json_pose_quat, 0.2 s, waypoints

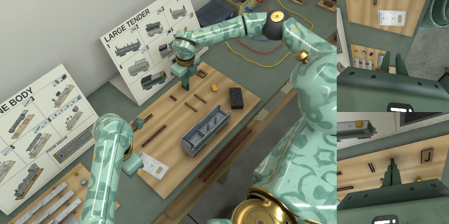R 592 -101 47, -1 0 -100, 2 -100 0, 1. L 420 316 179, 0 0 -100, -100 -1 0, 16. Base. Camera 88 438 948, 42 -36 -83, -70 -71 -4
{"right": {"position": [0.592, -0.101, 0.047], "rotation": [0.001, 1.000, 0.009, -0.003], "gripper": 0.001}, "left": {"position": [0.420, 0.316, 0.179], "rotation": [0.001, 0.712, -0.703, 0.002], "gripper": 0.016}, "base": [0.000, 0.000, 0.000]}

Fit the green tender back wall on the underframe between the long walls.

{"right": {"position": [0.578, -0.102, 0.117], "rotation": [-0.005, 1.000, 0.008, 0.000], "gripper": 0.000}, "left": {"rotation": [-0.001, 0.712, -0.703, 0.004]}}
